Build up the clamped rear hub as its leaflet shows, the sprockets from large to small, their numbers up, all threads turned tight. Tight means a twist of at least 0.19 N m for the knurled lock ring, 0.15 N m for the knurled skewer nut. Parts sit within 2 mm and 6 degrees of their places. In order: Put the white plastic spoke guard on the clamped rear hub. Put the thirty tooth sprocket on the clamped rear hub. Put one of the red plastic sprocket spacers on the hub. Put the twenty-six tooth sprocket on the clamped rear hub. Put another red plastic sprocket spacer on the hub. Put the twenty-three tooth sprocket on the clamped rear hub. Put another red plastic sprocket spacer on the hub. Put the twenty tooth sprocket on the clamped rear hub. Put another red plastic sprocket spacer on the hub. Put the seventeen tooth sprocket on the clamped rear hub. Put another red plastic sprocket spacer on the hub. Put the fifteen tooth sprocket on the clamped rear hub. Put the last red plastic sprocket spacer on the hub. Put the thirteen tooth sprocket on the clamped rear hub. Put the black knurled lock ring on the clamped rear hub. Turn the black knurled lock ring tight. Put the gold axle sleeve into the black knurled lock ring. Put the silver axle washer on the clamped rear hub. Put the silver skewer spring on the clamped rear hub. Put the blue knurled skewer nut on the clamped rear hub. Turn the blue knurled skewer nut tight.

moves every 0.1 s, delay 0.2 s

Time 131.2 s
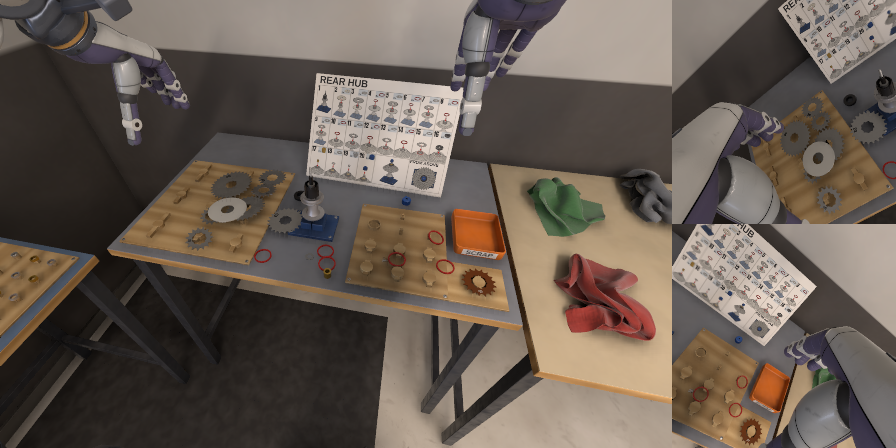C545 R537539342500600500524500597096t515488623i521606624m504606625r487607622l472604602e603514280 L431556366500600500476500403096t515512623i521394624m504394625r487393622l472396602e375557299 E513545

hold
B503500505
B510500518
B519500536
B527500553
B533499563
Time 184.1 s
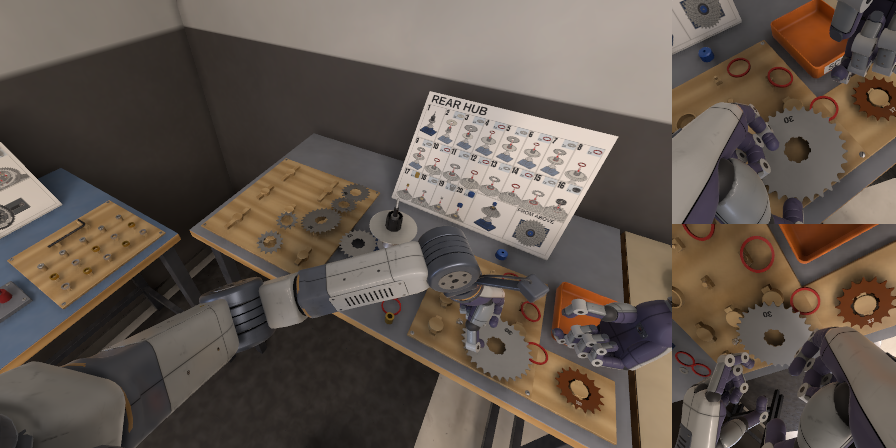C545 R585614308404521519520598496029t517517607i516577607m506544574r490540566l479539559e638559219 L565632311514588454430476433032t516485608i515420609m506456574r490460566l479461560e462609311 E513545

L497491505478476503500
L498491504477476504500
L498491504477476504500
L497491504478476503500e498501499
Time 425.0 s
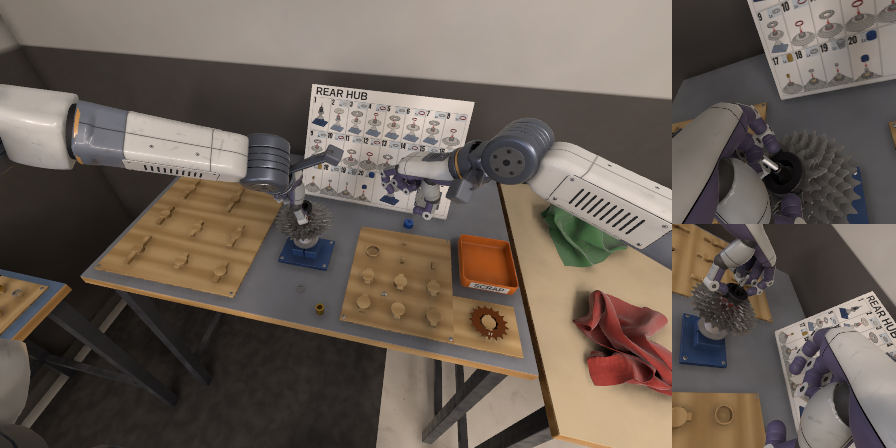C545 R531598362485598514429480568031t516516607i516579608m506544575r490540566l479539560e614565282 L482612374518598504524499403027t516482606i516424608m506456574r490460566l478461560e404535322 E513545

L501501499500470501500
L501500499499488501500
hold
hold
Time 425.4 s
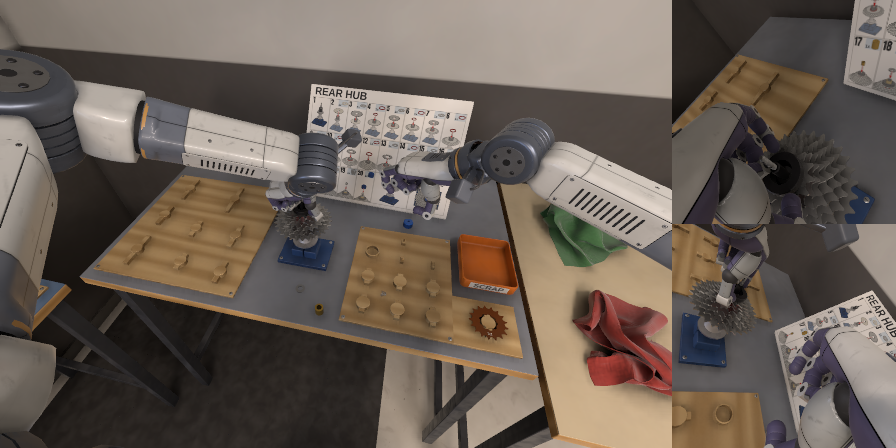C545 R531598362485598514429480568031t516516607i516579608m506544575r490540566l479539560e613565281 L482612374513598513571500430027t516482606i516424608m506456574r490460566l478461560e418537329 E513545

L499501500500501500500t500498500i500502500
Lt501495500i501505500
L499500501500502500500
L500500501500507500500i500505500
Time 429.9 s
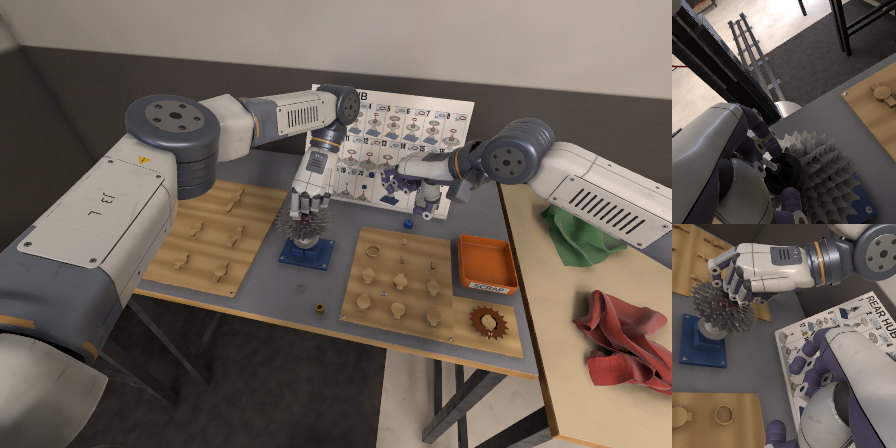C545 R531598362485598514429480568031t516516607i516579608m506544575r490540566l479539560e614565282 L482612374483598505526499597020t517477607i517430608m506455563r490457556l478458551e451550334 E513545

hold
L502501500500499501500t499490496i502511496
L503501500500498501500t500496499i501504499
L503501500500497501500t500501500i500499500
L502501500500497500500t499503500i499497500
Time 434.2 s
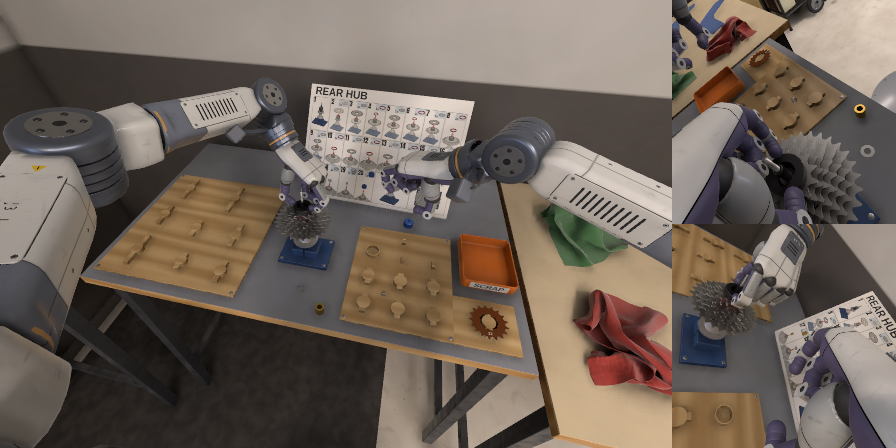C545 R531598362485598514429480568031t516516607i516579608m506544575r490540566l479539560e613565282 L482611374491599485415501553019t520478607i517431607m506456569r490460561l479460555e421552331 E513545

L500500500500496500500m500500497r500499498l500499498
hold
hold
Lm500499498r500499499l500499499
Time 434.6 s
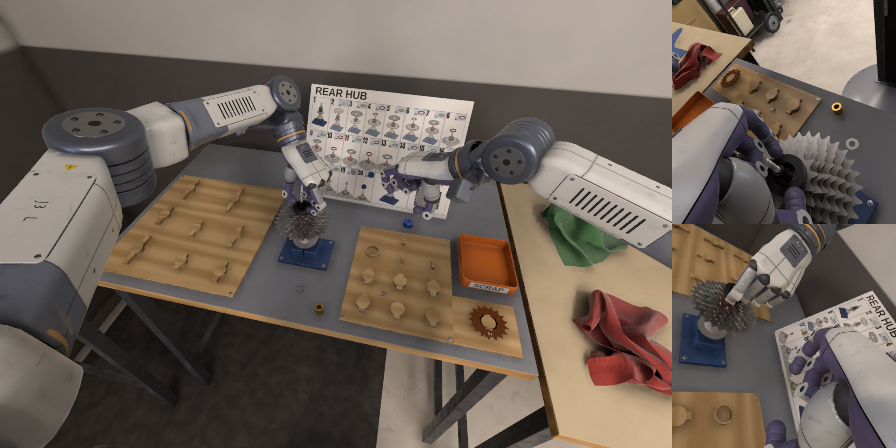C545 R531598362485598514429480568031t516516607i516579608m506544575r490540566l479539560e613565282 L482611373488598487427500568020t520478608i517432607m506456566r490459558l479460553e428553333 E513545

hold
hold
L501501501500503500500t498487494r500499499
L501500501500507500500
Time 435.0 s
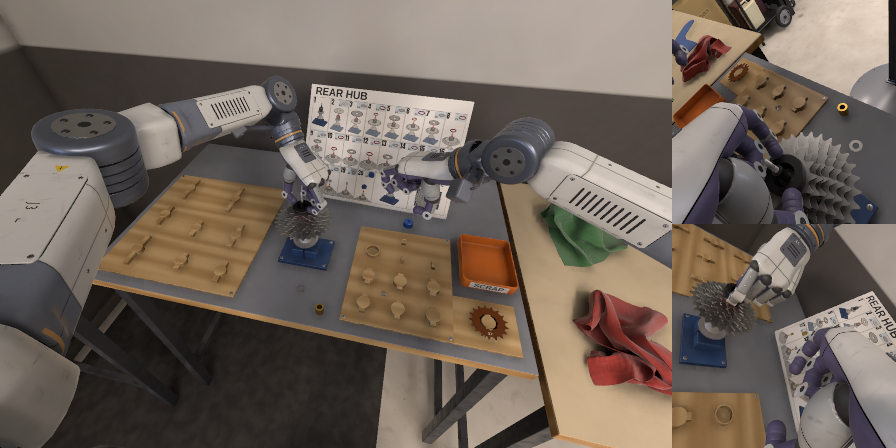C545 R531598362485598514429480568031t516516607i516579608m506544575r490540566l479539560e613565282 L482611373489598486422500563020t518478608i517431608m506455563r490458557l478459551e426553333 E513545

hold
hold
hold
L501500500500505500500
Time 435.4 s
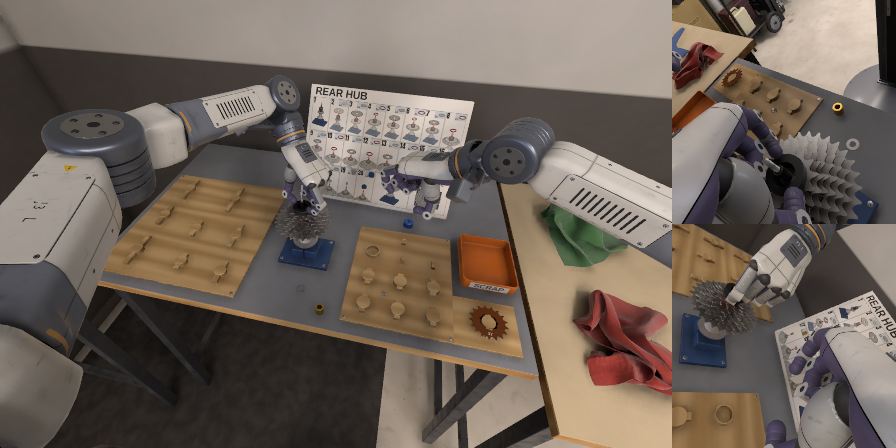C545 R531598362485598514429480568031t516516607i516579608m506544575r490540566l479539560e613565282 L482611373488598487426500568020t520478608i517431608m506455563r490458556l478459551e428553333 E513545

L501500500500508500500
L501500500500507500500t494487494
L500500500
hold
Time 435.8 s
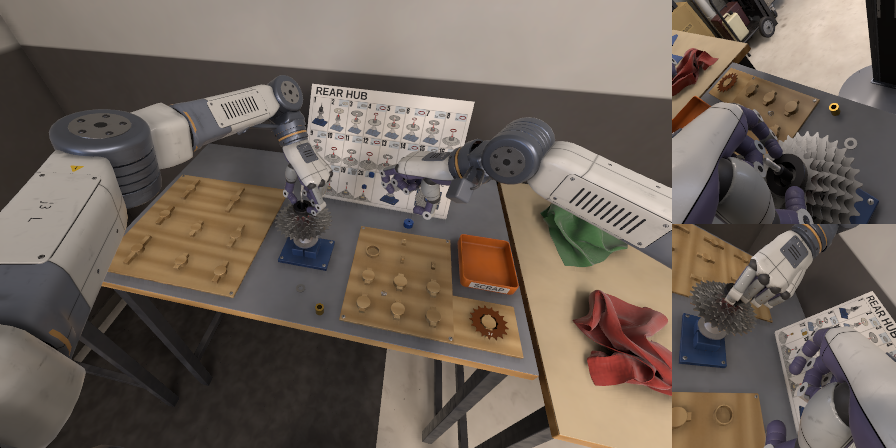C545 R531598362485598514429480568031t516516607i516579608m506544575r490540566l479539560e614565282 L483611373488598487430500571020t521478608i517431608m506455563r490457556l478459551e430554333 E513545

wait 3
L500501500
hold
Lt492487494
L500501501
hold
hold
Lt496493497i502507498
Lt501500500i500501500
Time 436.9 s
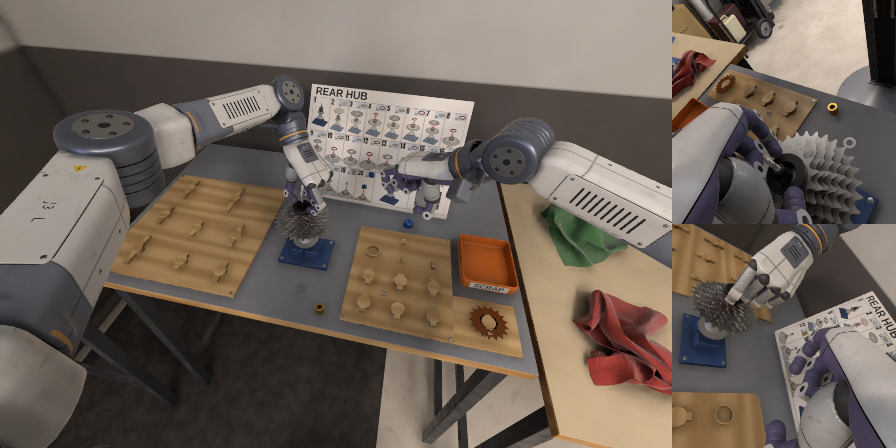C545 R531598362485598514429480568031t516516607i516579608m506544575r490540566l479539560e614565282 L482611374488598488431500572020t520478608i517431608m506455563r490457556l478459551e431554334 E513545

Lt500502500i500498500
Lt499505500i499496500
Lt497507500i499491500m500501503r500501502l500501501
Lt497504500m500501507r500503503l501503503
Lt497501499i499496500m500502507r500502506l501502505
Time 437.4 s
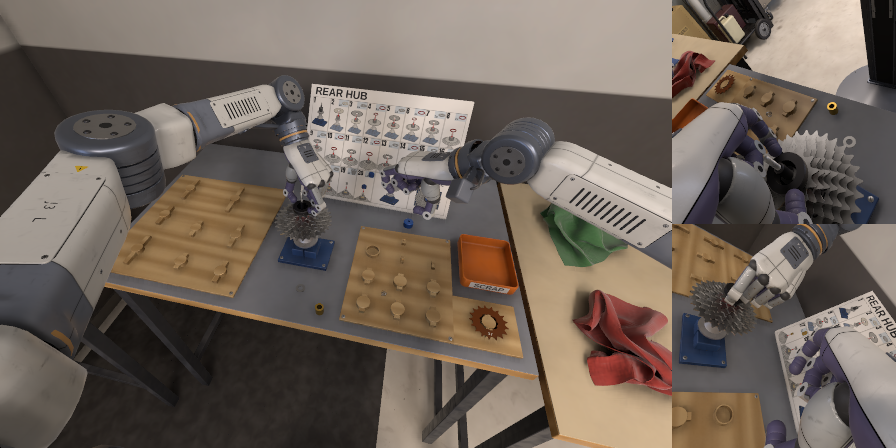C545 R531598362485598514429480568031t516516607i516579608m506544575r490540566l479539560e613565282 L482612374488598488431500573023t520480608i517429608m506455563r490457556l478459551e431554334 E513545

Li500499500m500500506r500501504
Lm500500505r500500503l500500502
Lr500500502l500500502
Lr500500502
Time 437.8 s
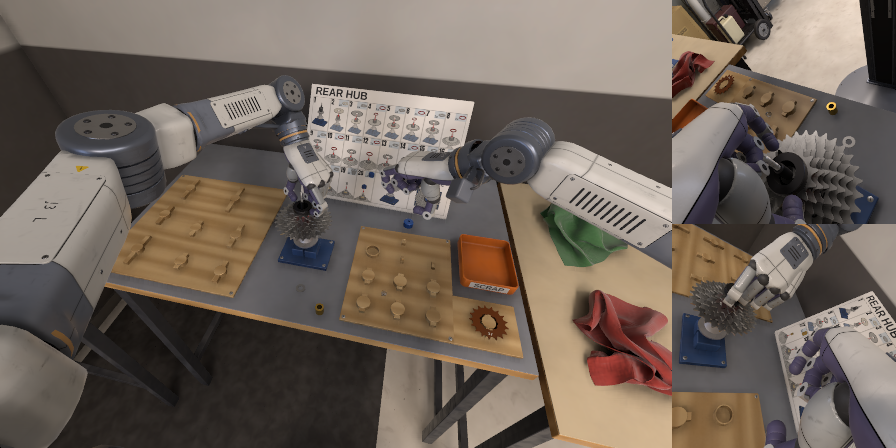C545 R531598362485598514429480568031t516516607i516579608m506544575r490540566l479539560e613565282 L482612374487598488432500573029t517484607i516422608m506457571r490460561l479461556e432554334 E513545

Lr500500502
Lm500500501r500500502l500500502
L500498500r500500502
L501492500e499493500
L501483500e499488499
L501469500l501500501e499482499
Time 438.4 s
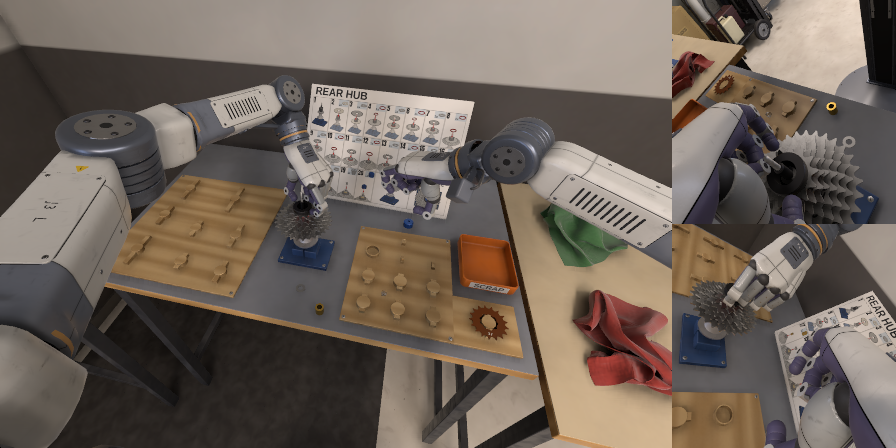C545 R531598362485598514429480568031t516516607i516579608m506544575r490540566l479539560e613565282 L482612374487598488432500573029t517484607i516422608m506457574r490460564l478461558e432554334 E513545

L501461500
R500499500 L500470500
hold
hold
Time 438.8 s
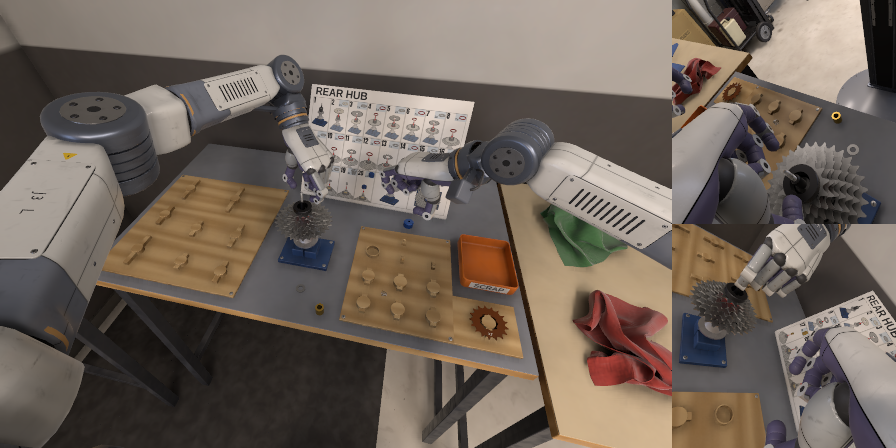C545 R531598362485598514429480568031t516516607i516579608m506544575r490540566l479539560e613565282 L483601374487598488432500573029t517484607i516422608m506457574r490460566l479461560e431548333 E513545

hold
hold
R500490500 L501490500
R500482500 L501482500
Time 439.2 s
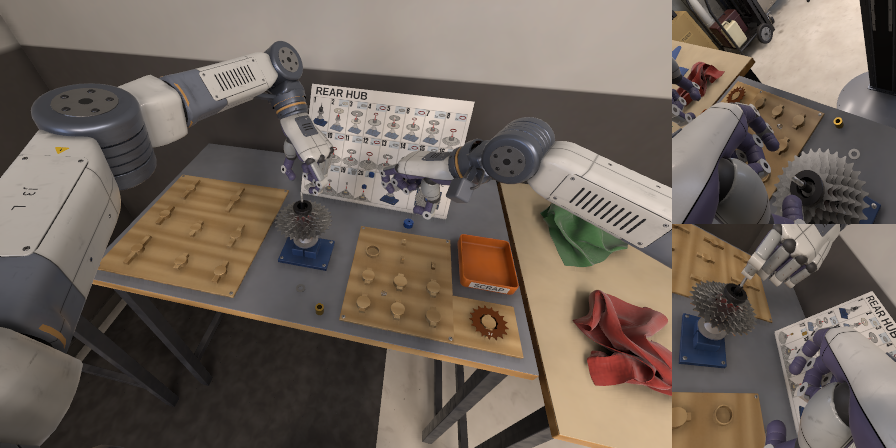C545 R531598362485598514429480568031t516516607i516579608m506544575r490540566l479539560e614565282 L483597374487598488432500573029t517484607i516422608m506457574r490460566l479461560e431546333 E513545

R500484500 L500484500
R500494499
hold
hold
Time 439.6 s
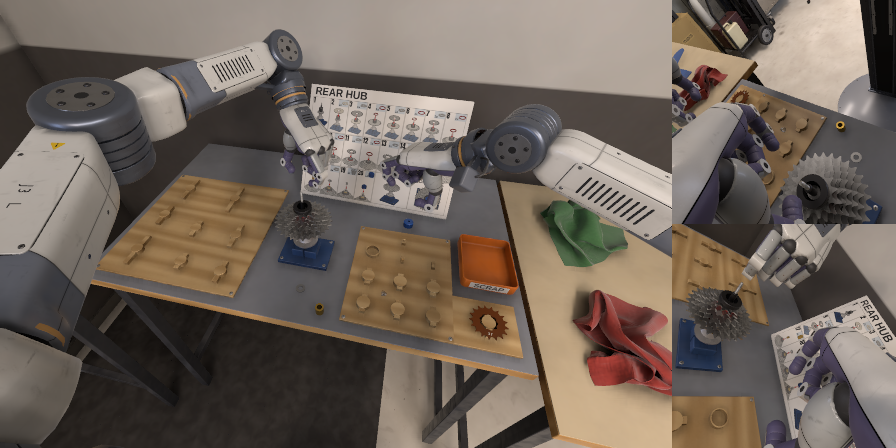C545 R531593362485598514429479568031t516516607i516579608m506544575r490540566l479539560e613563282 L483593374488598488432500573029t517484607i516422608m506457574r490460566l479461560e431544333 E513545

hold
hold
hold
R501500499
hold
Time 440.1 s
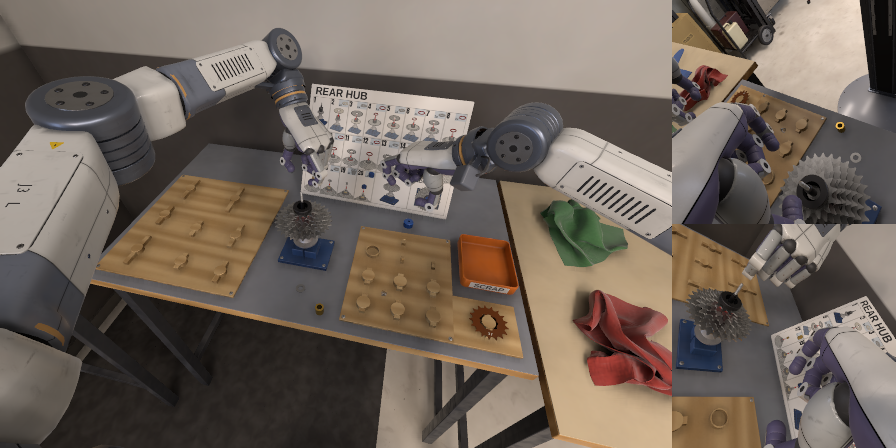C545 R531593362485598514429480568031t516516607i516579608m506544575r490540566l479539560e613563282 L483593374487598488432500573029t517484607i516422608m506457574r490460566l479461560e431544333 E513545

hold
hold
B500500503
B500500512
B500500525
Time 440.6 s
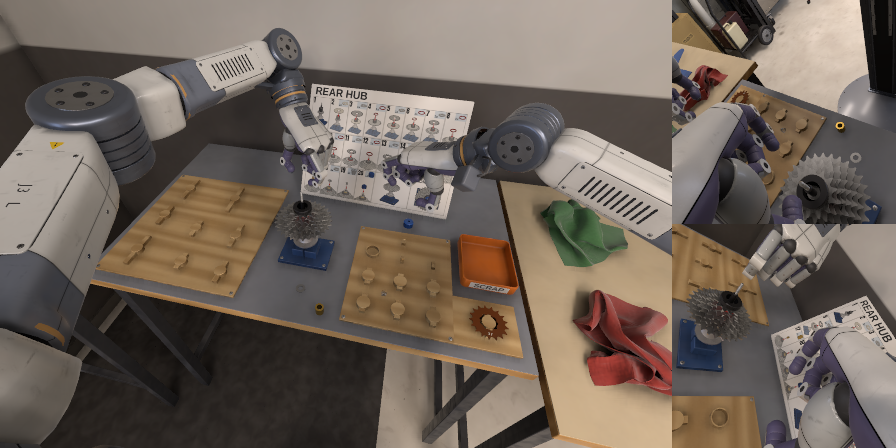C545 R531593362485598514429480568031t516516607i516579608m506544575r490540566l479539560e614563282 L483593374487598488432500573029t517484607i516422608m506457574r490460566l479461560e431544333 E513545

B500500539
B500500551
B500500562
R499499500 B500500569
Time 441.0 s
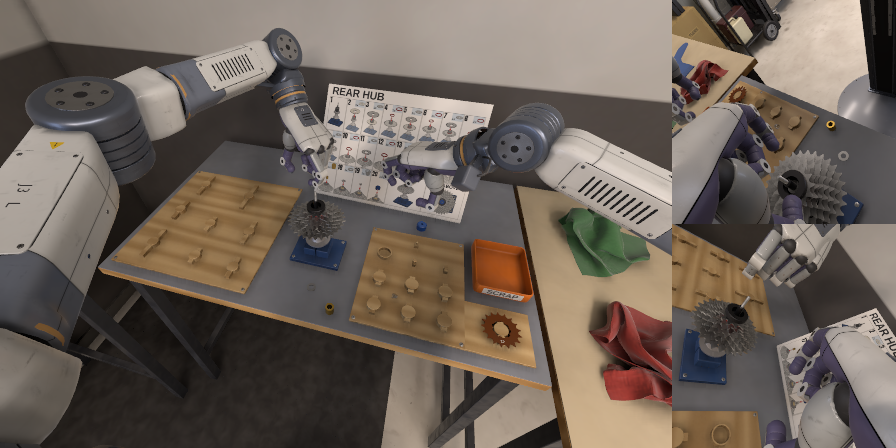C545 R531593362485598514429479568031t516516607i516579608m506544575r490540566l479539560e612563284 L483593374487598488432500573029t517484607i516422608m506457574r490460566l479461560e429544332 E513545

B500500575
B500500578
B500500579
B500500576
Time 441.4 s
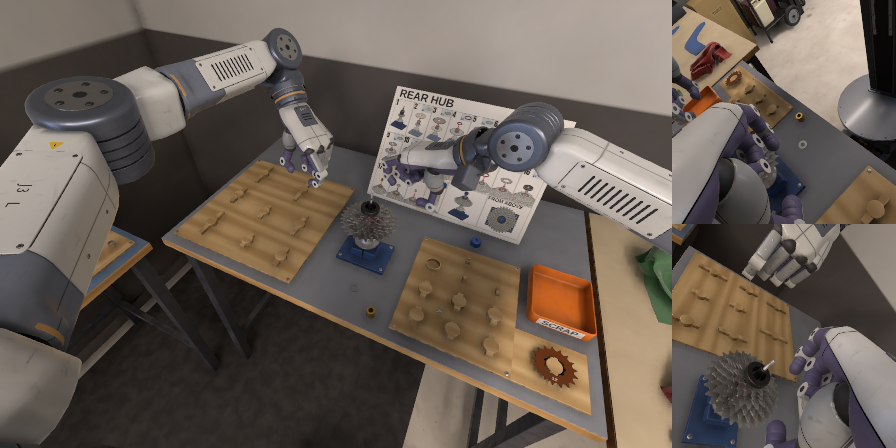C545 R531593362485598514429480568031t516516607i516579608m506544575r490540566l479539560e613563282 L483593374487598488432500573029t517484607i516422608m506457574r490460566l479461560e431544333 E513545

B500500570
B500500563
B500500554
B500500543
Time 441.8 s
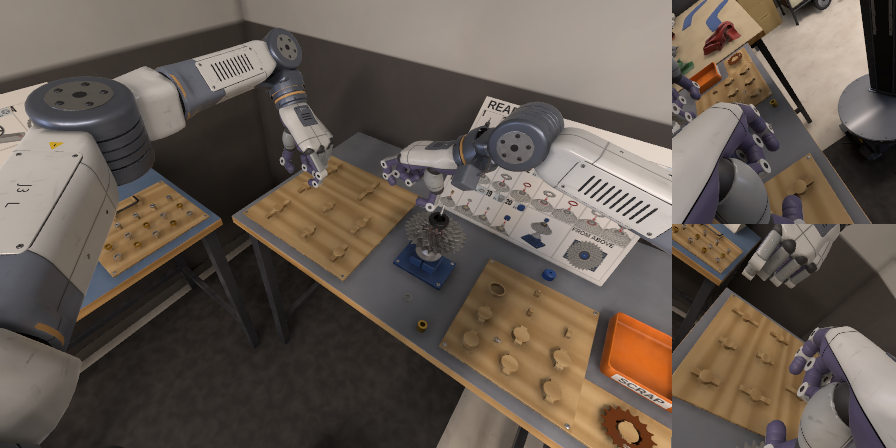C545 R531593362485598514429480568031t516516607i516579608m506544575r490540566l479539560e612563285 L483593374488599488432500573029t517484607i516422608m506457574r490460566l479461560e429544331 E513545

B500500530
B500500516
hold
hold
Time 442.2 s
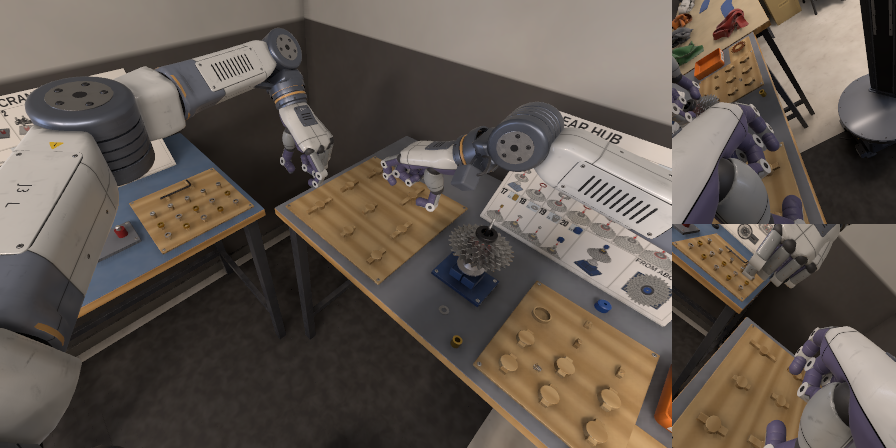C545 R532593362486598514429480568031t516516607i516579608m506544575r490540566l479539560e614563282 L483593374488599488432500573029t517484607i516422608m506457574r490460566l479461560e432544333 E513545

hold
hold
hold
E498500
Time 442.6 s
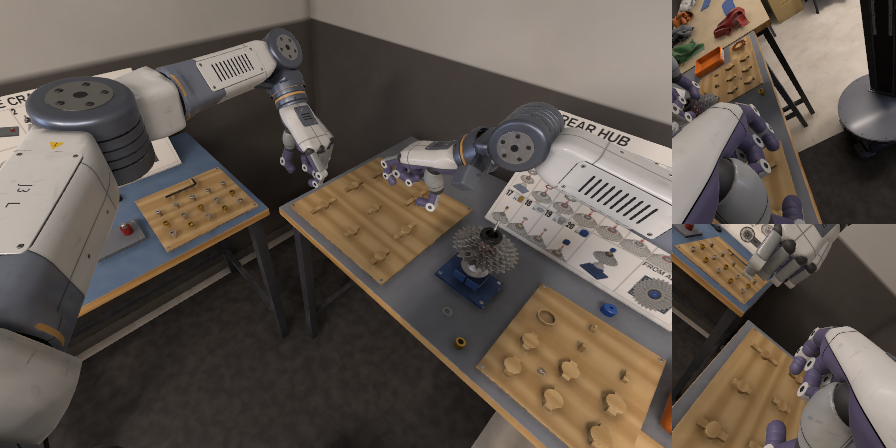C545 R531593362485598514429480568031t516516607i516579608m506544575r490540566l479539560e613563282 L483593374487598488432500573029t517484607i516422608m506457574r490460566l479461560e431544333 E513545

E481499
E452496
E420494
E400493
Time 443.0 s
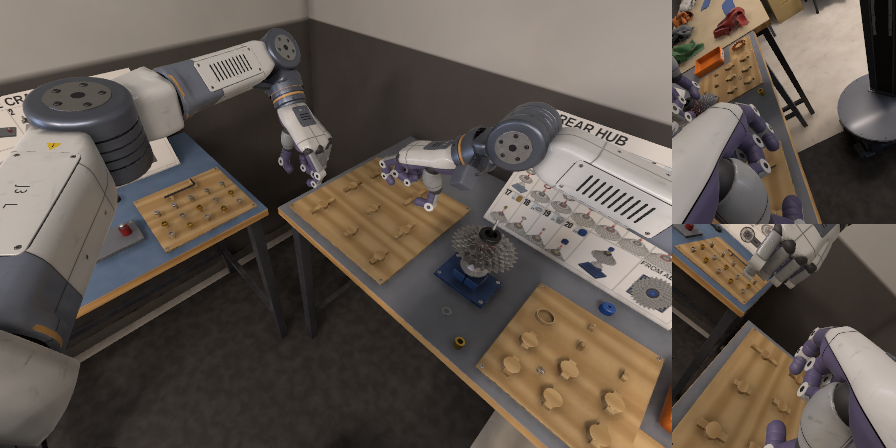C545 R529593362485598514428480566031t516516607i516579608m506544575r490540566l479539560e613563284 L481593373488598488431500572029t517484607i516422608m506457574r490460566l479461560e430544332 E512545

E402493
E425495
hold
hold
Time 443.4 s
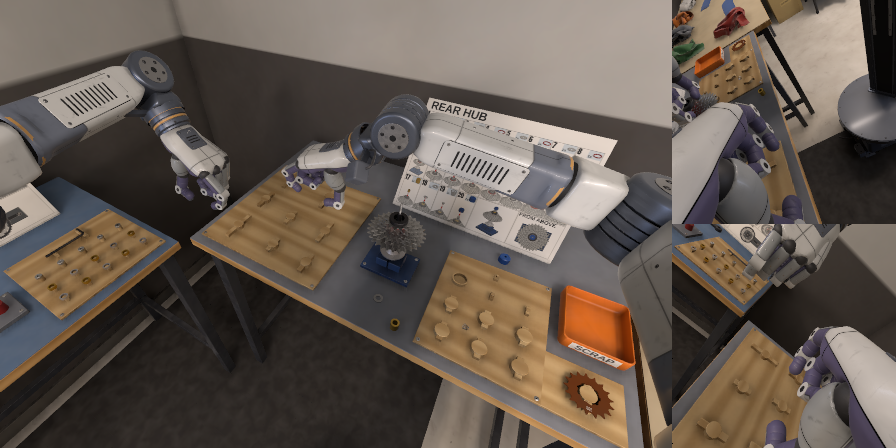C543 R481593365481598508409480537031t516516607i516579608m506544575r490540566l479539560e587563320 L432593358493598484410500543029t517484607i516422608m506457574r490460566l479461560e399545301 E492544

hold
hold
hold
hold
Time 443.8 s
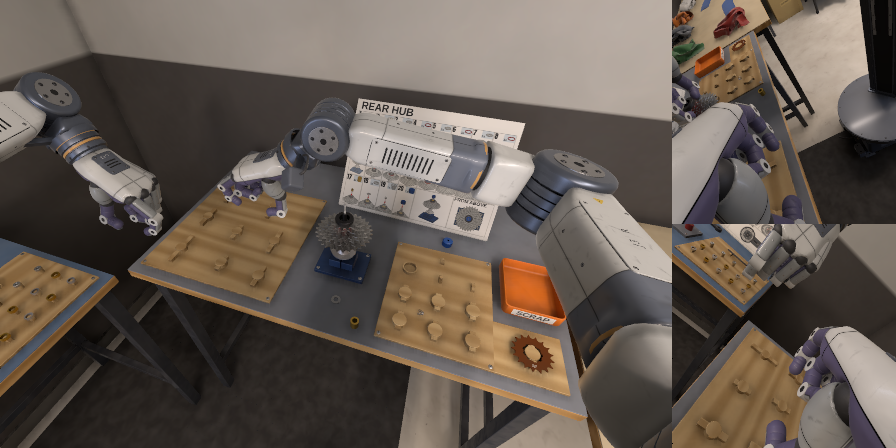C543 R461594360480598505405480523031t516516607i516579608m506544575r490540566l479539560e573563333 L413593347495598483404500529029t517484607i516422608m506457574r490460566l479461560e389545286 E483543

hold
Rt500499501i500501502
Rt502496508i499506510
Rt503487515i499516516
Rt498478515i499521513
Rt499478508i501515506
Ri501509500
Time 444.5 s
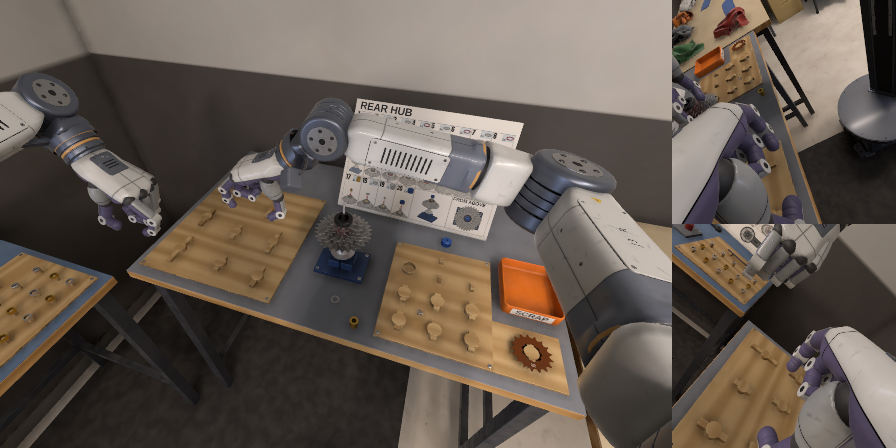C543 R461594360480598505405480523040t518511615i515587619m506544575r490540566l479539560e572563333 L413593346495598483404500529029t517484607i516422608m506457574r490460566l479461560e389545286 E483543

Rt499494498i501504499
Rt499498499
hold
hold
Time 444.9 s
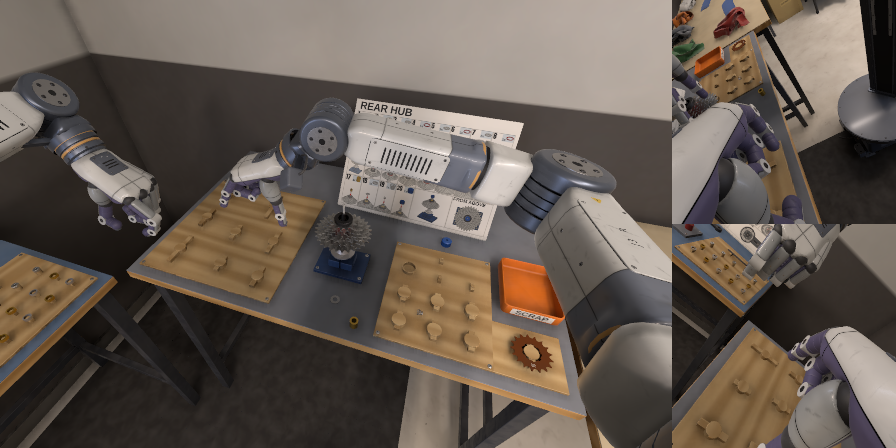C543 R461594360480598505405480523070t516489623i515604624m506544575r490540566l479539560e572563333 L413593347495598483404500529029t517484607i516422608m506457574r490460566l479461560e389545286 E483543

Rt500499500
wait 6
R516511491499502498500t500512502i500488502 L514502511503491496500
R532523482499504496500t500517502i500482502 L528504523505481491500
R543530477498505495500t500515501i500484501 L537505529507476488500
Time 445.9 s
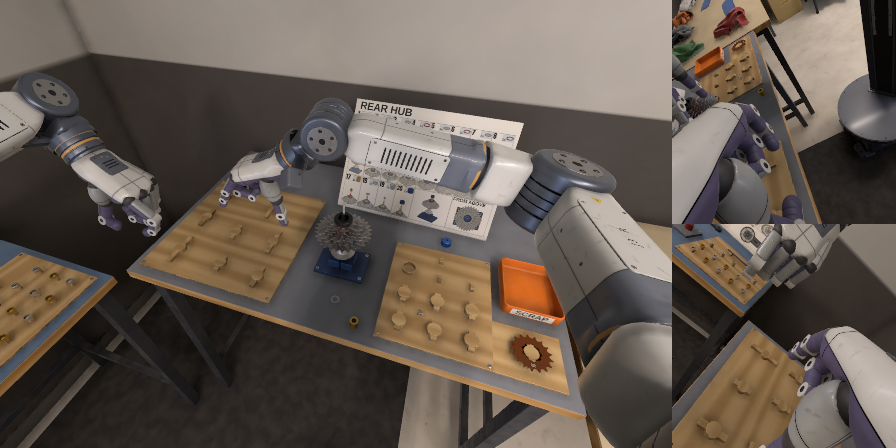C543 R461594360480598505405480523072t515487623i515605624m506544575r490540566l479539560e572563333 L413593346495598483404500529029t517484607i516422608m506457574r490460566l479461560e389545286 E483543

R543529477498505496500t500510500i500488500 L538504529507475488500e493509496
R542530477498505496500t500510499i500488500 L536505529507475488500e491511492
R541529476498504495500t500512500i500488500 L536506528507475488500
R540528477498504495500t500511500i500488500 L536506528507475488500
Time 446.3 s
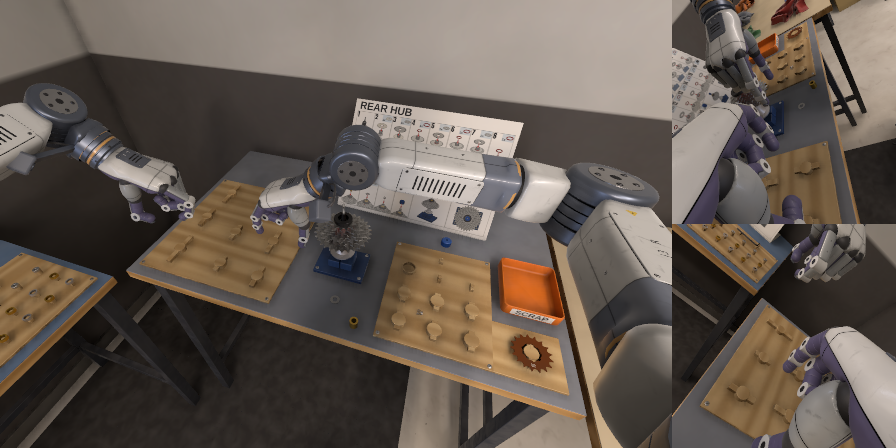C543 R476604352486599504405485529045t515505625i515586625m506544575r490540566l479539560e586566327 L426595357512599492401512501029t517484607i516422608m506457574r490460566l479461560e387549285 E483543

R541529477498505495500t500510500i500489500 L536506528507475488500
R541529478499505495500t500509500i500495500 L537505528508475488500
R541529478498505495500t500502500 L535505526507477489500
R541529477498504495500t501509498i501488497m500500498r500500499l500500499 L523503517505485493500
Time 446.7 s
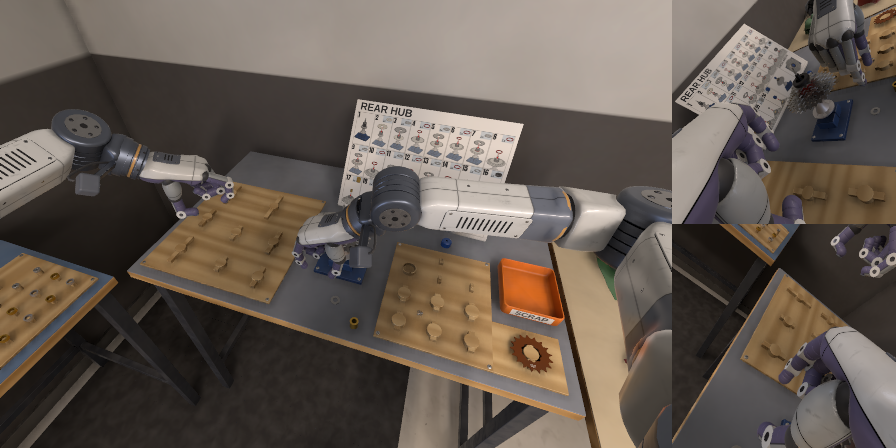C543 R490615344491600502407491535027t515517625i516573625m506544575r490540566l479539560e600569318 L440597367527596505407527473029t517484607i516422608m506457574r490460566l479461560e385555283 E483543

R538527479498504495500t500504500i500498500m500499500r500500501l500501500
R524517486t501512498i501490498m500500499r500500499l500500499
R509507494t502523493i503480493m500500497r500500497l500500498
Rt499498501i499504501m500500501r500500501l500500501
